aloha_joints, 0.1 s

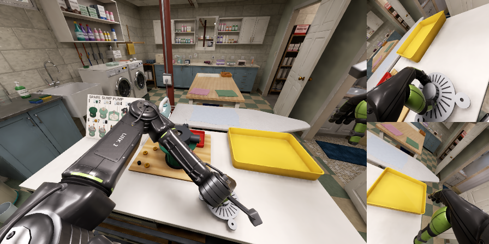R joints 119 43 -93 84 -96 81 -138, 578 -240 1209, -1 0 -100, 100 -4 -1, 96, tips 15 -12 123, 21 106 124, 4 106 125, -13 107 122, -28 104 102. L joints 97 21 -116 126 43 -74 104, 388 13 910, 0 2 -100, -97 24 0, 40, tips 15 -19 124, 24 -74 125, 6 -74 125, -10 -41 56, -22 -41 51. Torso joints 433. Base. Camera 103 40 1423, 74 39 -55, 47 -88 0
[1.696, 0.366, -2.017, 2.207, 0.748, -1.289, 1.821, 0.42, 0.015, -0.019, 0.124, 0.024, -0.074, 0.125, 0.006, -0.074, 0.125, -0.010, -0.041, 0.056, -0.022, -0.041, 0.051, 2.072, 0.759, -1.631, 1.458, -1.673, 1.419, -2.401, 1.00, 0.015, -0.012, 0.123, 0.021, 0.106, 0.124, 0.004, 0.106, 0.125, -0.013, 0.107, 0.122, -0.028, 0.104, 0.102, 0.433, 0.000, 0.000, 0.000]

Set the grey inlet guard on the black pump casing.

[1.703, 0.368, -2.010, 2.210, 0.758, -1.292, 1.818, 0.26, 0.018, -0.047, 0.116, 0.022, -0.060, 0.122, 0.006, -0.060, 0.121, -0.010, -0.043, 0.056, -0.021, -0.040, 0.051, 2.072, 0.759, -1.631, 1.459, -1.673, 1.419, -2.400, 1.00, 0.015, -0.012, 0.123, 0.021, 0.106, 0.124, 0.004, 0.106, 0.125, -0.013, 0.107, 0.122, -0.028, 0.104, 0.102, 0.434, 0.000, 0.000, 0.000]
